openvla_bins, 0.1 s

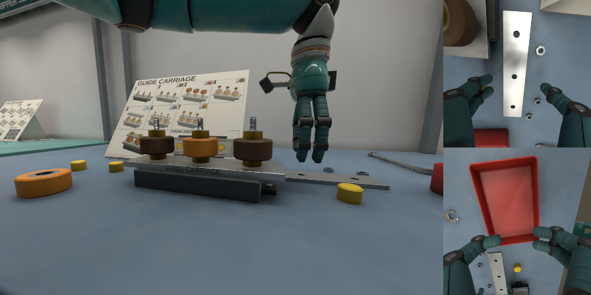R 370 -39 141, -1 100 9, -26 8 -96, 46, tips 0 -32 130, 12 31 130, -12 31 131. L 153 1 298, 0 99 15, 26 -14 96, 79, tips 0 48 146, 12 -48 147, -12 -48 147. Base. Camera 102, 0 -99 -14

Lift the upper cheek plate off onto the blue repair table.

128 128 128 128 128 128 93 128 128 128 128 128 128 128 128 128 128 128 128 128 128 128 174 128 132 129 128 124 129 128 124 129 128 128 128
